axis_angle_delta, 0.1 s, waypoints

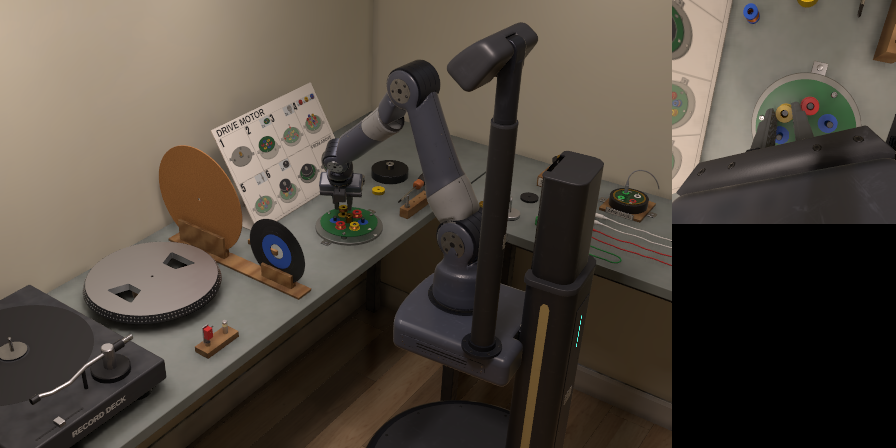R 497 -158 53, 18 -40 -90, -90 -43 1, 24. Base. Camera -624 1637 1261, 46 -72 -51, -84 -54 0

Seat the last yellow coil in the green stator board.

position: 0.1 0.0 -0.4; rotation: 0.13 0.13 0.98 1.0; gripper: 1.7
base: -0.1 0.0 0.0
